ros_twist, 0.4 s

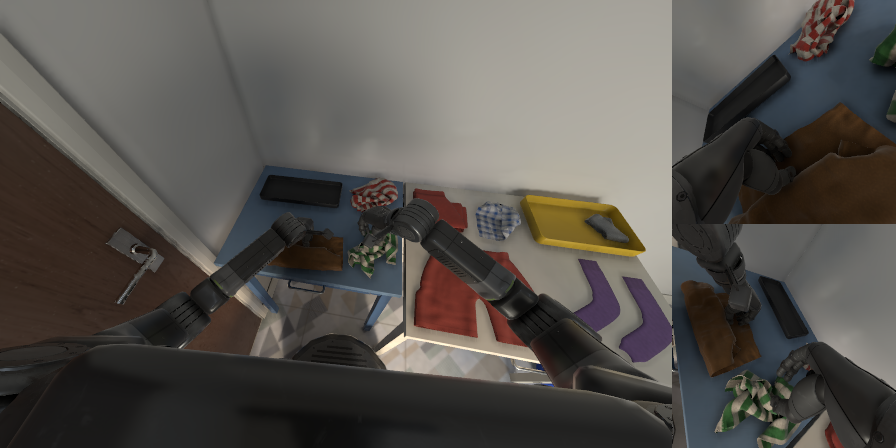R 429 -64 903, 0 0 -100, 82 57 0, 29, tips 15 25 124, 23 69 125, 6 69 125, -10 40 66, -21 39 60. L 463 142 786, -8 1 -100, -100 2 8, 14, tips 15 -32 124, 21 -61 125, 4 -62 125, -13 -62 122, -28 -64 109. Base. Head 5 55. Camera 63 6 1476, 57 5 -82, 9 -100 0

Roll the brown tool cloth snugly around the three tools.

right_twist: {linear: {x: -0.001, y: 0.000, z: 0.000}, angular: {x: 0.00, y: 0.00, z: 0.00}}
right_gripper: {position: 0.029}
right_thumb: {thumb_x: 0.000, thumb_y: 0.000, thumb_z: 0.000}
right_index: {index_x: 0.000, index_y: 0.000, index_z: 0.000}
right_middle: {middle_x: 0.000, middle_y: 0.000, middle_z: 0.000}
right_ring: {ring_x: 0.000, ring_y: 0.000, ring_z: 0.000}
right_little: {little_x: 0.000, little_y: 0.000, little_z: 0.000}
left_twist: {linear: {x: 0.001, y: -0.001, z: -0.004}, angular: {x: 0.00, y: 0.00, z: 0.00}}
left_gripper: {position: 0.017}
left_thumb: {thumb_x: 0.000, thumb_y: 0.005, thumb_z: 0.000}
left_index: {index_x: 0.000, index_y: -0.007, index_z: 0.001}
left_middle: {middle_x: 0.000, middle_y: -0.004, middle_z: 0.002}
left_ring: {ring_x: 0.000, ring_y: -0.004, ring_z: 0.000}
left_little: {little_x: 0.000, little_y: -0.005, little_z: 0.000}
cmd_vel: {linear: {x: 0.000, y: 0.000}, angular: {z: 0.000}}
head: {pan: 0.00, tilt: 0.00}
